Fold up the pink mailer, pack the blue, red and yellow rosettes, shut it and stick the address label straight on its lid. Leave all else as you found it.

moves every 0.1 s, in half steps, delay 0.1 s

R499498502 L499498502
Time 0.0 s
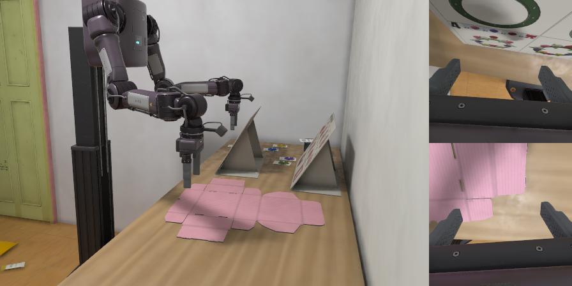C513 R481588501500600500484500401110e416532563 L522588712500600500484500401110e433537702

hold
R500496497497500498500
R504494491492498497500
R510492485486496495500 L496500502
R515488481483494493500
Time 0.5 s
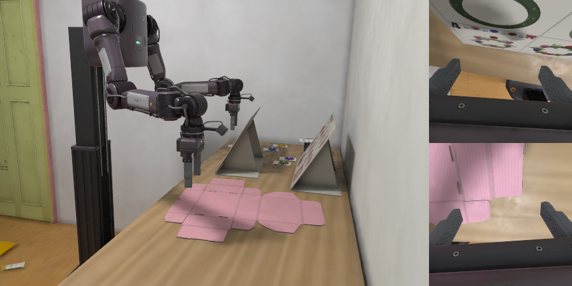C513 R482588499501600496485496401110e415532562 L523588712500600500484500401110e434537702

R520486478480492491500
R527484475475490487500
R534480480473486483500
R544478486471482482500
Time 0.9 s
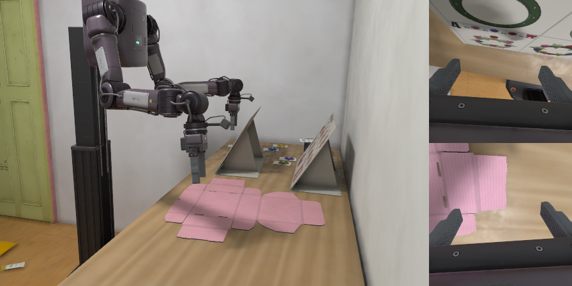C513 R488585494510597480490481402110e411533560 L522588712500600500484500401110e433537702

R551476497468478480500
R556478510467472477500
R557480527470466477500
R551484545473460476500e450490470
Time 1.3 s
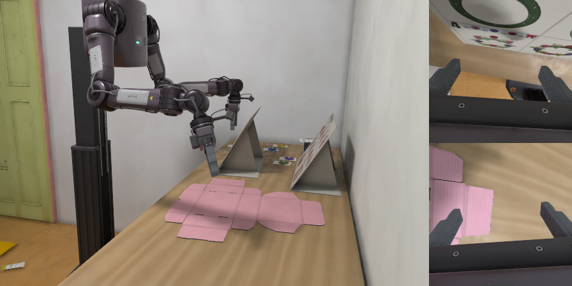C513 R500580494530587461504458409110e403533555 L522588712500600500484500401110e433537702

R546490571476452476500e443484463
R548498609484448474500e447480463
R572490660503452468500e482482470
R601464697528466466500e530490485
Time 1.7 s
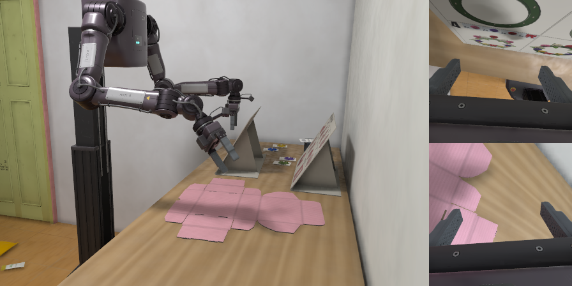C513 R512579513559573466524443421110e391530548 L522588712500600500484500401110e433537702

R616436712545476470500e567496495
R607422718552480475500e580494500
R583416721554480482500e582488501
R554414720553478491500e585480501
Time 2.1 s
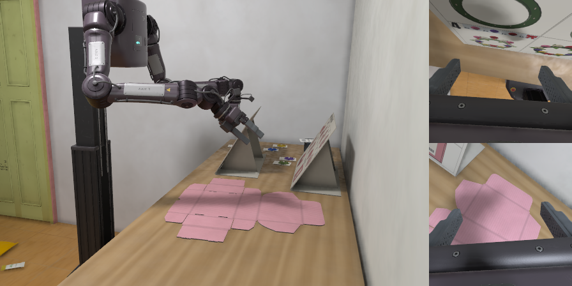C513 R535566560577563501530465411110e401528546 L523588712500600500484500401110e434537702

R527416714550476498500e585474501
R505424703547474506500e584470502
R483436688541474514500e584464502
R463448672536476522500e579458502
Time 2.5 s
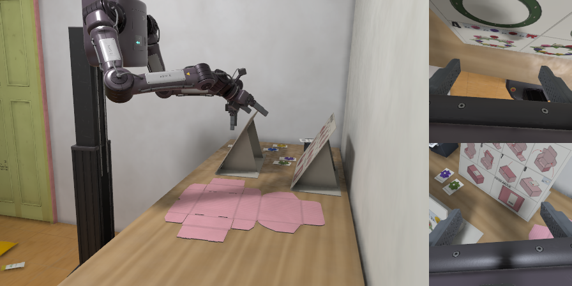C513 R539550606573557537546499411110e418523546 L522588712500600500484500401110e433537702

R445460652529480528500e575454504
R433474628523482533500e571450503
R424490603513484538500e568446504
R419502578506490541500e563442505
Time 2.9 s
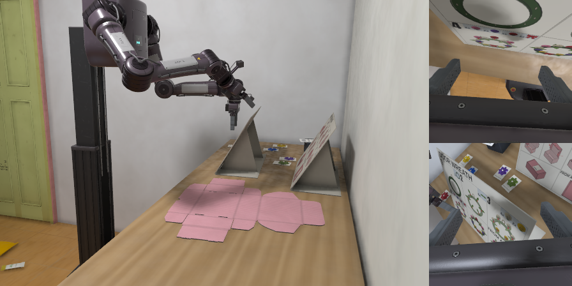C513 R527544637553562558555527421110e433514546 L522588712500600500484500401110e433537702

R419512551499494540500e555440504
R420520527493498541500e551438504
R425526506486504541500e547440506
R431530486481510538500e541440507
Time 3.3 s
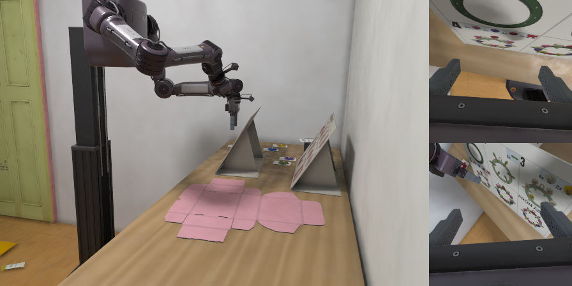C513 R509548647529576558546542422110e444501546 L522588712500600500484500401110e433537702

R439530472479514534500e534442507
R446528458477516533500e528444505
R452526450475518529500e526448508
R461522444474520523500e521450508
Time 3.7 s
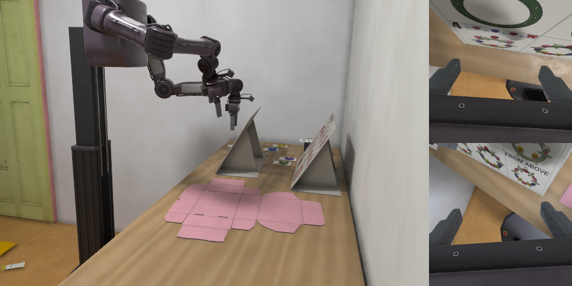C513 R497555640513590542527537411110e451489546 L522588712500600500484500401110e433537702

R467518443476522520500e517456507
R472514442476522517500e514460505
R476510444478520514500e511466505
R481506450480518511500e510468507
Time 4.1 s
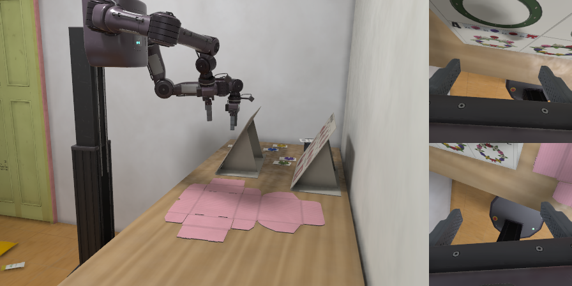C513 R490559628505597523507522403110e455479547 L522588712500600500484500401110e433537702

R485504455483516507500e508470506
R489502463487512505500e505480503
R491500474489510505500e503488502
R493500483493506503500e505488506
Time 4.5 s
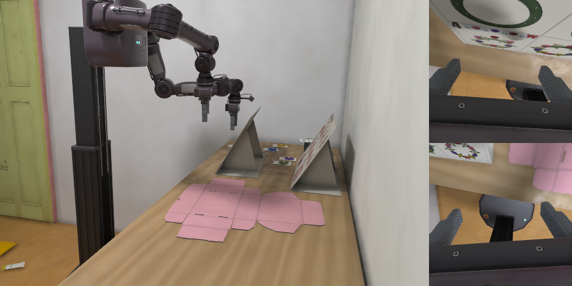C513 R488560619501599511495511401110e456473547 L522588712500600500484500401110e433537702

R494498491497502500500e504494505
hold
hold
R498500499500500500500
hold
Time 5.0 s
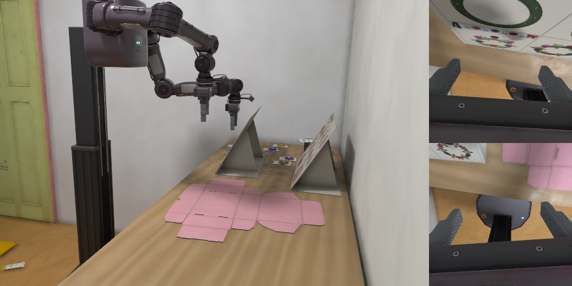C513 R487560617501600509493509401110e456471547 L522588712500600500484500401110e433537702

B500498500
B500492500
B500483499
B500474499
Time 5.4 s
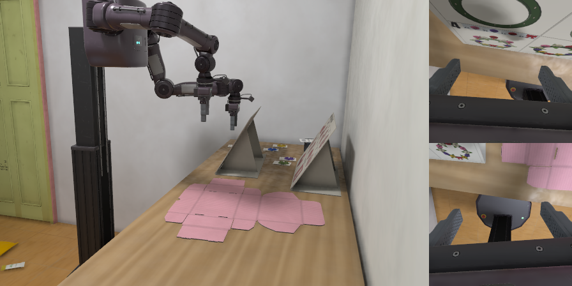C513 R487560617501600508493508401110e456471546 L522588711500600500484500401110e433537701

B500466498
B500458498
B500452498
B500447498
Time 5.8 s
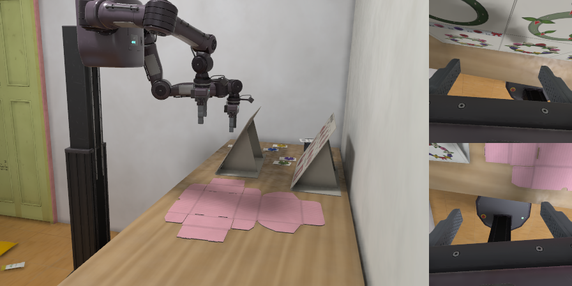C513 R485560601501600508492508401110e453471531 L520588696500600500483500401110e431537687

B500443497
B500440497
B500437497
B500436497
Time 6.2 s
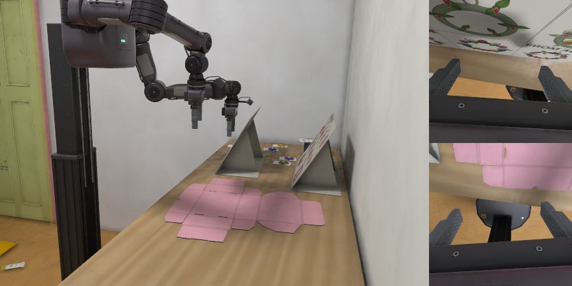C513 R480560576501600508491508401110e448471507 L517588670500600500482500402110e427537662

B500436497
B500438497
B500441497
B500445497
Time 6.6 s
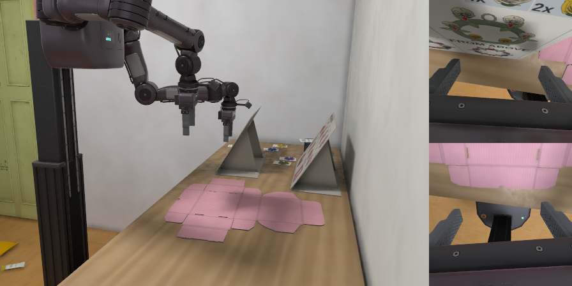C513 R475560547501600509490509401110e442471478 L512588641500600500482500402110e423537633

B501450498
B501457498
B500464498
L499500504 B500471499
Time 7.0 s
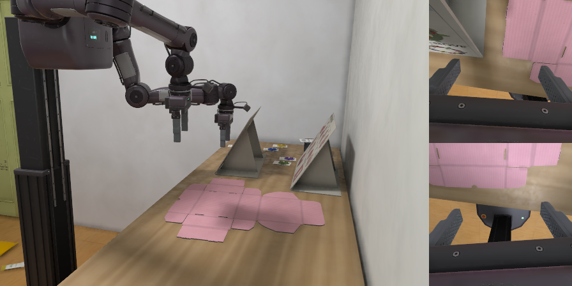C513 R470560524501600509490509401110e438471456 L508588617500600500481500402110e419537611

B500479500
B500487500
R498498506
hold
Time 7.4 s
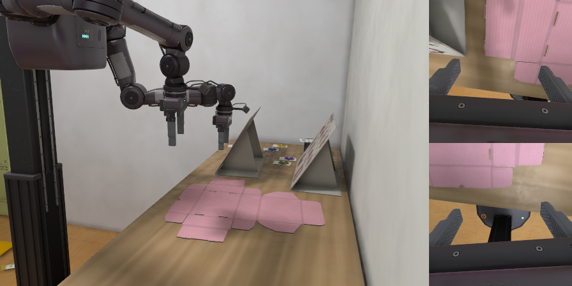C513 R468560514501600509490509401110e435471446 L507588607500600500481500402110e417537601

hold
hold
hold
hold
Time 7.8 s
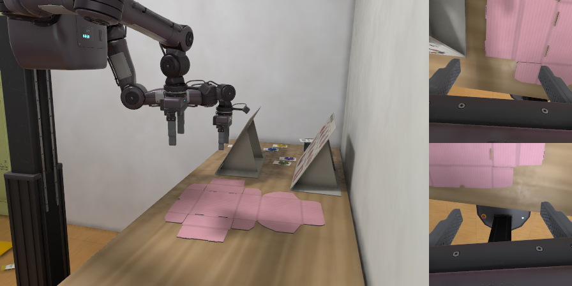C513 R469560515501600508490508401110e435471446 L507588609500600500481500402110e418537601

hold
hold
hold
hold
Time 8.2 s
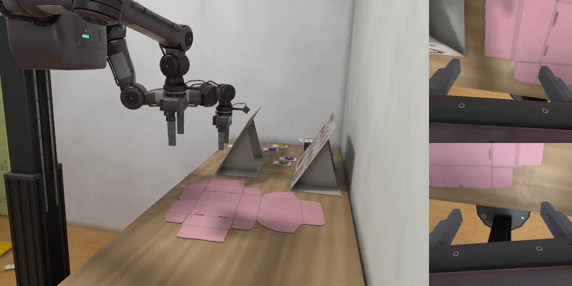C513 R469560514501600509489509401110e435471446 L507588608500600500481500402110e417537601

L500498500
L504494498502504497500
L513490495506508495500
L521488490510514490500
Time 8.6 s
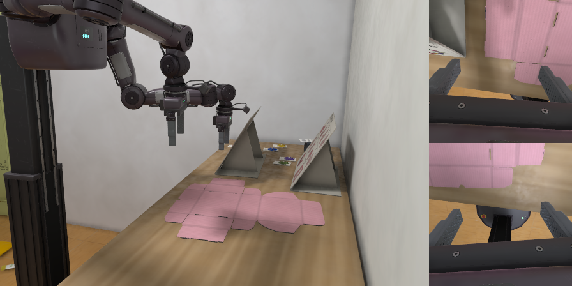C513 R469560515501600509489509401110e435471446 L508588608501600501479501402110e418537601

L532484486512518486500
L541480480514524483500
L549474471518530478500
L552470456518534474500e507496517
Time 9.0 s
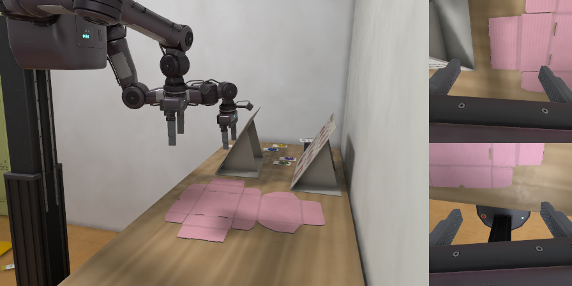C513 R469560514501600509489509401110e435471446 L515585605511599509467512406110e419536603

L552468439517540473500e507496522
L548470421515548471500e510494521
L541470402513554470500e512492521
L529472389509556472500e517490521
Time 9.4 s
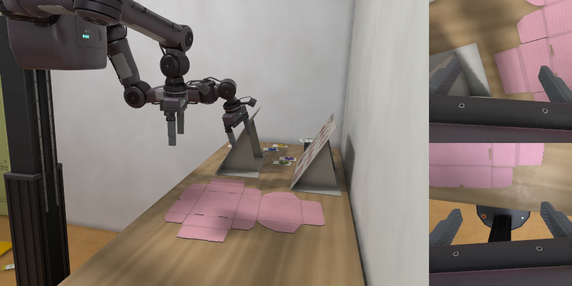C513 R469560514501600509490509401110e435471446 L526578592534593515445532423110e420536608

L516466397508554479500e523486523
L506458419510550485500e531482526
L499452438515544489500e539476527
L490454454519542494500e542472527
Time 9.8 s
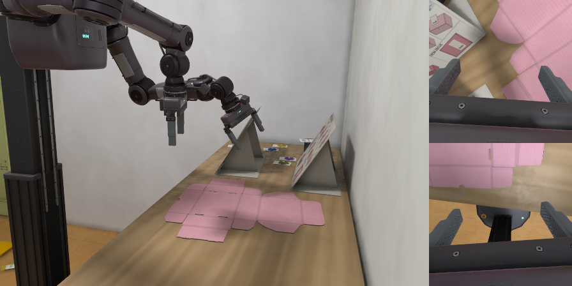C513 R469560514501600509489509401110e435471446 L531571571553585505426548453110e424533614

L482464466522542496500e542468527
L474482475527546499500e543466525
L464508482535550505500e547462523
L456532496540552513500e551456518
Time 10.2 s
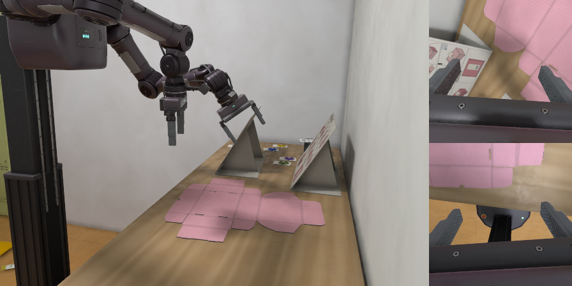C513 R469560514501600509489509401110e435471446 L528565562556583501418556489110e433526621

L458548505526540518500e553448518
L476530493496514517500e554442521
L493492475472490509500e551438521
L496468471464480509500e547434520
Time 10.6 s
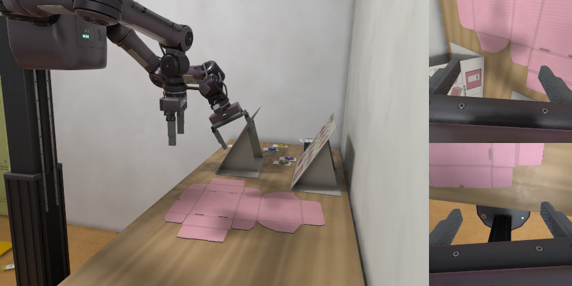C513 R469560514501600509489509401110e435471446 L520572561548588500414547520110e443515627

L488464482466476513500e541430521
L481470496469472517500e534428524
L475476512472468522500e526430525
L472482529478464524500e519434525
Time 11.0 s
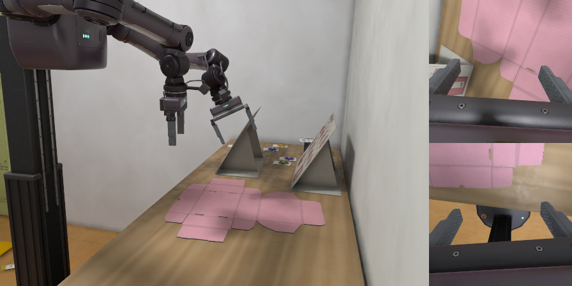C513 R469560514501600509489509401110e435471446 L518566558540590485409539489110e453496635

L469484544484460523500e511438527
L463488557490458522500e503438531
L459490562493456524500e498442530
L457492565494456523500e493450527
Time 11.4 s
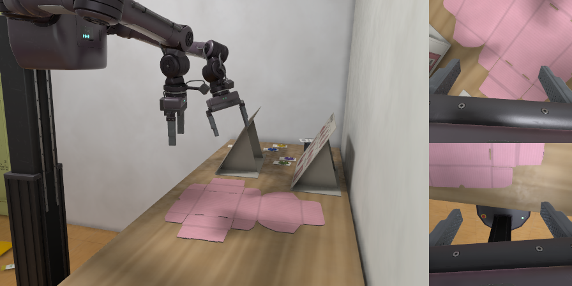C513 R469560515501600509489509401110e435471446 L512563566530594485411523461110e453486641

L454492563495454521500e489456526
L452492562497454522500e488458524
L453494557497456522500e488462521
L453494550498458520500e486468520
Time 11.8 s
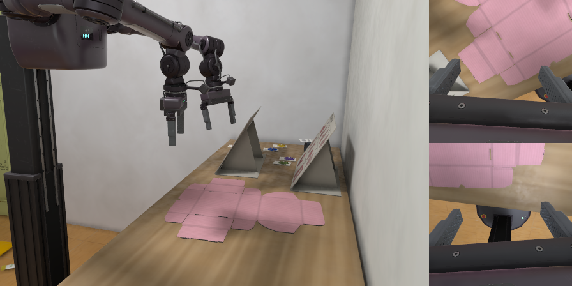C513 R469560515501600509489509401110e435471446 L502562581518598489427506432110e450475648

L455494544498460520500e485476519
L455496540499464519500e488476514
L459496535501468516500e489478512
L465496526501472513500e492486509
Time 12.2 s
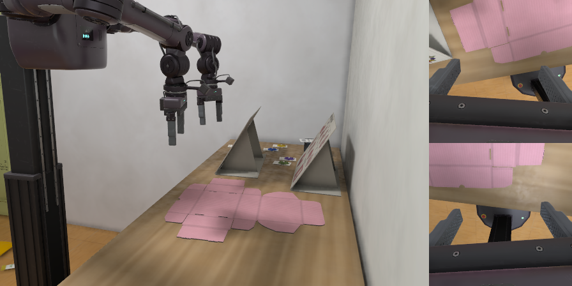C513 R469560515501600509489509401110e435471446 L493561591506599491451495413110e446469653

L469496520499476512500e494488508
L474496516499482509500e494490508
L480496511500488507500
L487498505501492506500
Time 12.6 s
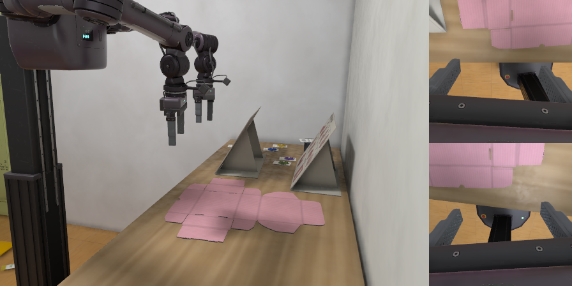C513 R469560515501600508489509401110e435471446 L487560597499600491468492406110e443466656

hold
L497498498
hold
hold
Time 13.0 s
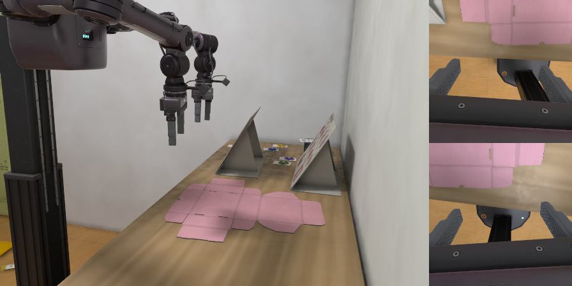C513 R469560515501600509489509401110e435471446 L485560597497600492472491404110e442466656

hold
hold
L496498499
L494496498
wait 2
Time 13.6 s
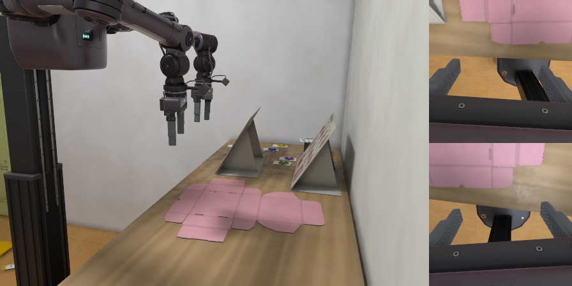C513 R469560515501600508489509401110e435471446 L485560597497600492472491404110e442466656

L497498498
R497502498 L497502498
R497510498e502510504 L497510498e504508498
R497520498e502522504 L498520499e504520498
R498530499e502534501 L498530499e504534498
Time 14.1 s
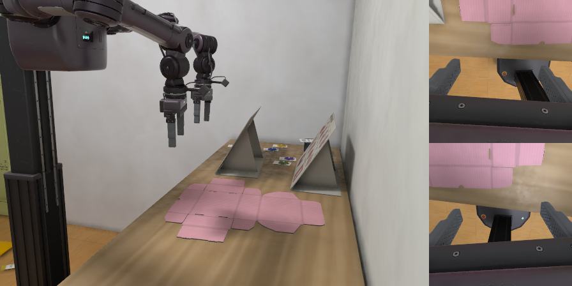C513 R468562515501600508489508401110e435472446 L485562597497600492472491404110e442466656

R498540499e502544501 L498540499e504542498
R497550498e500550503 L497548498e505548496
R497546498e500544503 L497546498e505542496
R498540499e502538504 L497540498e505536496
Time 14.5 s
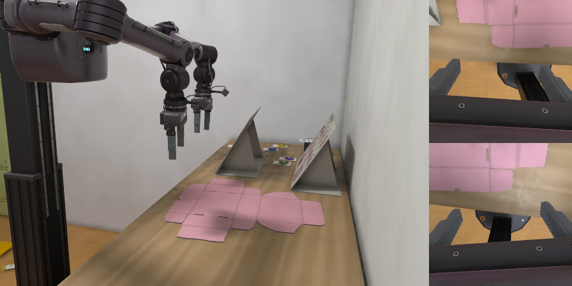C513 R469572515501600508490509401110e435481446 L485572597497600492472491404110e442475656

R497538498e502540504 L498536499e504538498
R497540498e502542501 L497538498e504540498
R497540498e502542501 L497540498e504542498
R497540498e502544501 L497540498e504544498
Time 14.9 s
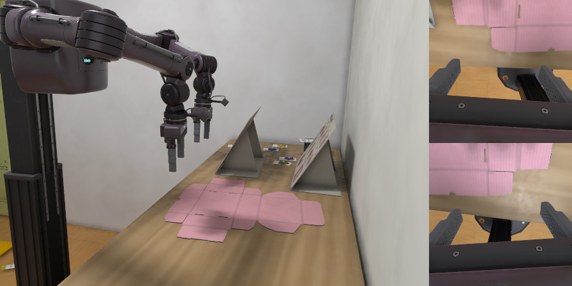C513 R469581514501600508490509401110e435490446 L485581597497600492472491404110e442484656

R498540499e500544503 L498540499e503542500
R498534499e500538503 L497534500e503536500
R496530499e502530501 L497528500e504530498
R496536499e502536501 L497534498e505536496
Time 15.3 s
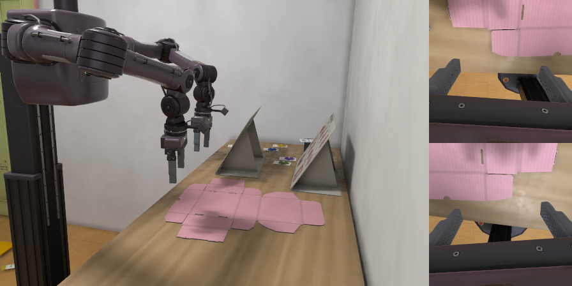C513 R469589515501600509490509401110e435499446 L485589597497600492472491404110e442493656

R497544498e500546503 L498542496e504544498
R498536499e500540503 L497536498e504538498
R498530499e502530501 L498530499e504530498
R498532499e502534501 L498532499e504536498
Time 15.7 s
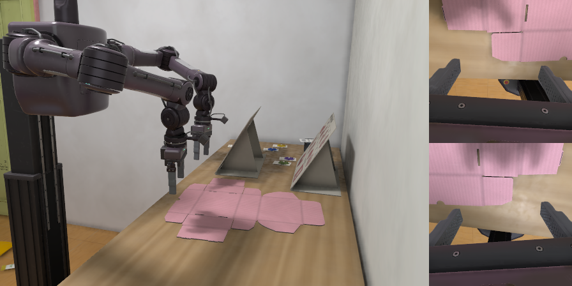C513 R469598515501600509489509401110e435507446 L485597597497600492472491404110e442501656

R497540498e502544501 L497540498e504544498
R498544499e500546503 L497544498e504546498
R498536499e500538503 L498536499e504536498
R498526499e502530501 L498526499e502528497
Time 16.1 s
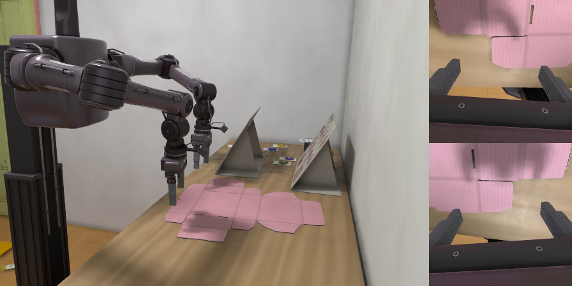C513 R469607515501600508489509401110e435516446 L484607597497600492472491404110e442510656

R497520498e502528501 L498518499e502532501
R497512498e502518501 L496510499
R498502499e500508500
Re502504504
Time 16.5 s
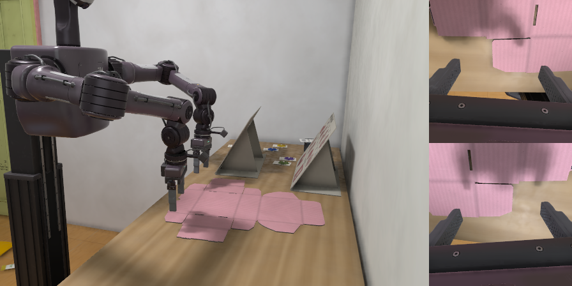C513 R469610514501600508489509401110e435522446 L484610597497600492472491404110e442516656

L498500499
hold
hold
R495534494500500500460 L498534499500498500460
R491566489500500500460 L496566499500498497460
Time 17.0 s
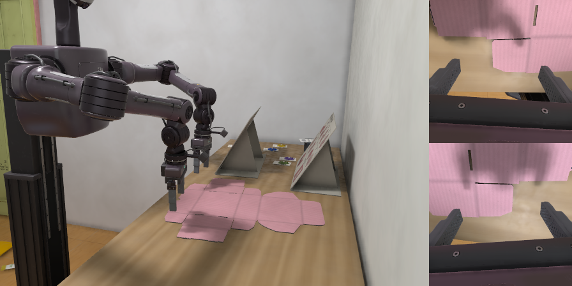C513 R469610515501600508489509401110e435522446 L485610597497600492472491404110e442516656

R492568490500500500460 L495566497500500497460
R497548498 L498548496500500500500
R497530500 L498530496500500500460
R497518500501500498460e503504507 L497518498500500500460e511502491
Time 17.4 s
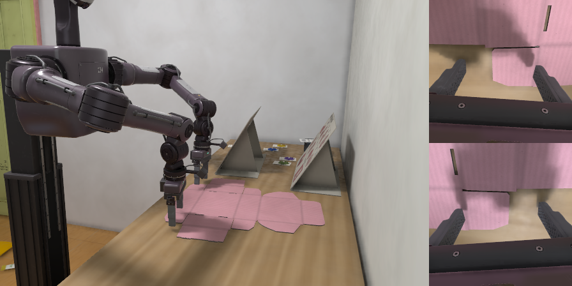C513 R468623513501600508490508401096e435529446 L484623597498600491473491404087e444521654

R497512500501500498460 L497510498500500500467
R497508500500500500473 L497508498
R498508506 L498506496
hold
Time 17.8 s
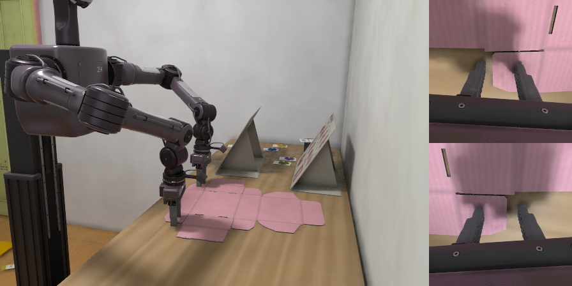C513 R468626512501600507490508401041e435529447 L484626597498600492473492404040e445521653

hold
R501504513 L497504491
R502502518 L496502485
R503502524 L495502479
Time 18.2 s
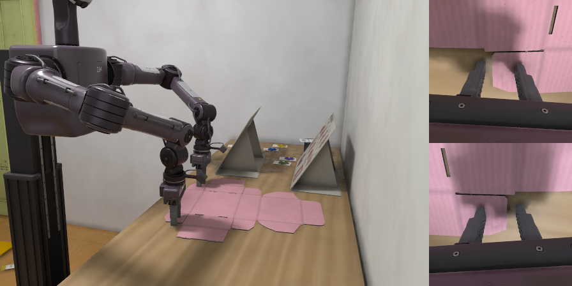C513 R468626513501600506489506401041e436529448 L484626597498600493473493404041e446521653

L493502478
R492502497 L486502471
R482502480 L479502461
R471502461 L468502444
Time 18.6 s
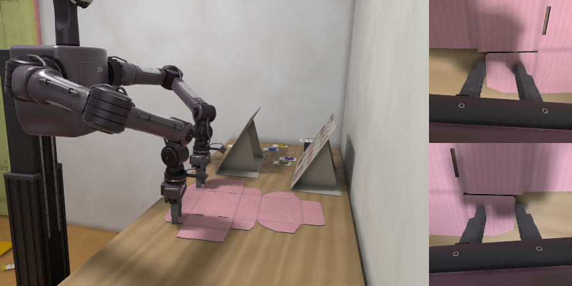C513 R468626515501600507489507401041e436530448 L484626594498600493473493404042e447521652

R464502446 L461502429494502501500
R464502443 L459500425
R464502446 L461500429e523504474
R467502453 L467500436
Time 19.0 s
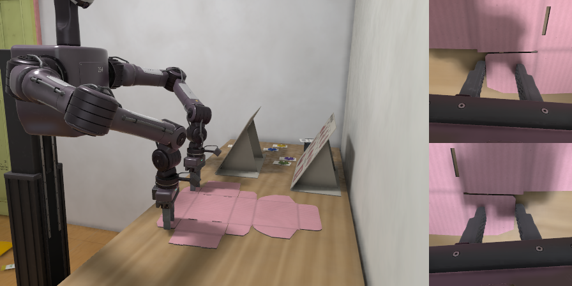C513 R462626504501600508489508401041e429529438 L478626584499600494473494404041e451523647

R471502461503500500500e468492468 L471500443
R482502477502500494500 L479500461491502496500
R490500493502498487500 L487498476486502488500
R494496501504498476500 L491494484483502479500
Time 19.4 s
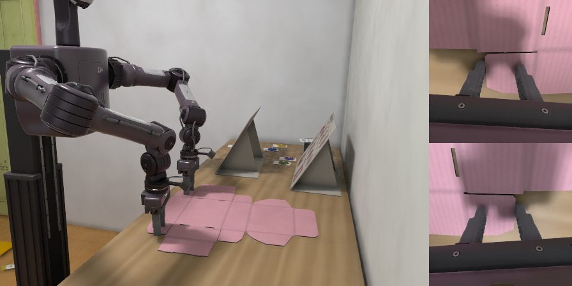C513 R457626496503600508489508401041e422527431 L473626575500600493472494404042e454524643

R496490502505502469500 L491490484481498475500
R499486504507512476500 L493484485481486482500
R503480509511522488500 L498478486485478494500
R504472515510516500500 L499474484491484503500
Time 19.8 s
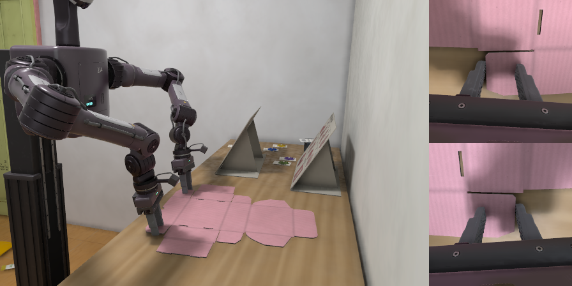C513 R456624495521597509487512402042e414528425 L472624574516597484475488404041e447524651

R505466521507504507500 L498468479494496508500
R507460532508496510500 L493460468496506512500
R508458545509492511500e534480521 L489456456495510514500e528482471
R510464563515492510500e533486523 L486462439490508515500e532486471
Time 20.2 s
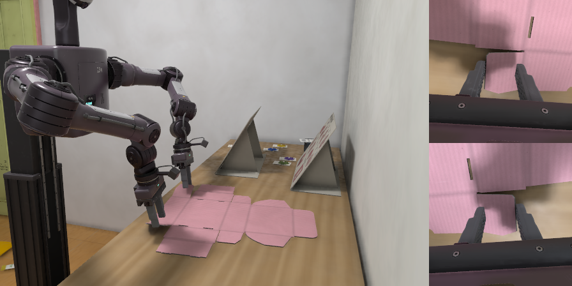C513 R457618497518598511480514403043e415525426 L472618571513598483481485403042e448522651

R514474568520496507500e523502519 L486474432485504514500
R514484571527498504500e510512510 L486484429478502514500
R511498571530498502500e502520504 L482498431472502512500
R509516565533498501500 L483516437469502513500
